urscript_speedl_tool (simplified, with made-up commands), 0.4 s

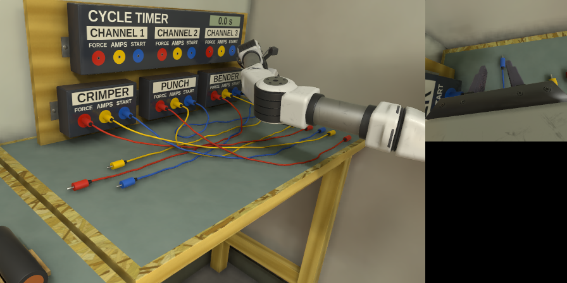R 231 287 1245, 45 66 61, 81 -1 -59, 42. Base. Camera 378, 4 38 93, 100 -9 0

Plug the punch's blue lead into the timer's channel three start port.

speedl(in_tool([0.000, 0.028, 0.110, -0.30, 0.00, 0.27]), a=5)
rq_move(157)
set_base([0.000, 0.000, 0.000])
